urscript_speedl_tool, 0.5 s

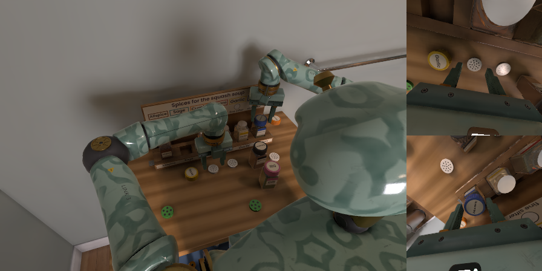R 209 498 608, 0 100 -1, -99 0 14, 53. L 23 571 453, 1 100 0, 96 -1 28, 54. Base. Camera 609, -2 69 72, 100 2 0

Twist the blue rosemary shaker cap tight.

speedl(in_tool([0.000, 0.000, 0.000, 0.01, -0.01, -1.70]), a=5) # right
rq_move(133) # right
speedl(in_tool([0.000, 0.000, 0.000, 0.00, 0.00, 0.00]), a=5) # left
rq_move(131) # left
set_base([0.000, 0.000, 0.000])
